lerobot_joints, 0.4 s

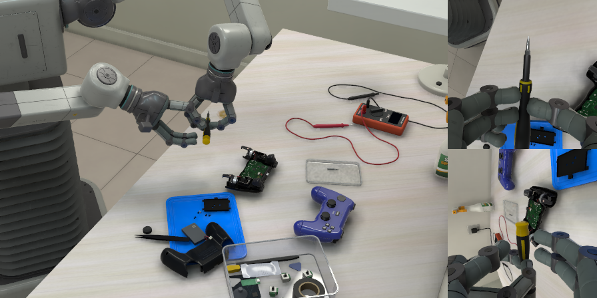R joints 105 -11 -105 93 27 -38 -108, 485 405 887, 34 80 -50, -16 -47 -87, 26, tips 0 -22 145, 12 21 146, -12 21 146. L joints 16 132 -27 112 -40 59 60, 451 443 862, -7 -20 -98, 37 90 -21, 5, tips 0 13 129, 12 -9 130, -12 -10 130. Torso joints 123. Camera 1587 58 1738, -74 28 -62, 35 94 1
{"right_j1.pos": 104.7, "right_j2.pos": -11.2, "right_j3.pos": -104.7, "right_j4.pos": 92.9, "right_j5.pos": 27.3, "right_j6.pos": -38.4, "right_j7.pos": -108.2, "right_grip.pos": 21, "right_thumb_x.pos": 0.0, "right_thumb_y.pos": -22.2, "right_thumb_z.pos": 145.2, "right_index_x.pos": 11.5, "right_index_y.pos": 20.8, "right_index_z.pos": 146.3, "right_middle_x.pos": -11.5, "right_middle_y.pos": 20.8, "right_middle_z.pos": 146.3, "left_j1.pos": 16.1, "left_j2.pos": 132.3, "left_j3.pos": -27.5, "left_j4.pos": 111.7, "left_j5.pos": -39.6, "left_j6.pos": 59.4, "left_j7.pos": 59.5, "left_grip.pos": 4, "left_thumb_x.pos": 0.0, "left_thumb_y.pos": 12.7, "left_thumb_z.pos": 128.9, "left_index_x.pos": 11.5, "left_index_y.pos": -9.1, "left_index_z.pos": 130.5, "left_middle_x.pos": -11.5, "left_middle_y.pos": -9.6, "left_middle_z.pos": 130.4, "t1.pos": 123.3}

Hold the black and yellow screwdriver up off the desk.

{"right_j1.pos": 103.9, "right_j2.pos": -14.1, "right_j3.pos": -105.6, "right_j4.pos": 88.1, "right_j5.pos": 27.3, "right_j6.pos": -36.6, "right_j7.pos": -109.1, "right_grip.pos": 21, "right_thumb_x.pos": 0.0, "right_thumb_y.pos": -22.5, "right_thumb_z.pos": 145.3, "right_index_x.pos": 11.5, "right_index_y.pos": 20.8, "right_index_z.pos": 146.1, "right_middle_x.pos": -11.5, "right_middle_y.pos": 20.8, "right_middle_z.pos": 146.1, "left_j1.pos": 16.1, "left_j2.pos": 132.3, "left_j3.pos": -27.4, "left_j4.pos": 111.8, "left_j5.pos": -39.6, "left_j6.pos": 59.4, "left_j7.pos": 59.5, "left_grip.pos": 0, "left_thumb_x.pos": 0.0, "left_thumb_y.pos": 5.5, "left_thumb_z.pos": 124.9, "left_index_x.pos": 11.5, "left_index_y.pos": -2.4, "left_index_z.pos": 127.2, "left_middle_x.pos": -11.5, "left_middle_y.pos": -2.9, "left_middle_z.pos": 127.3, "t1.pos": 123.3}
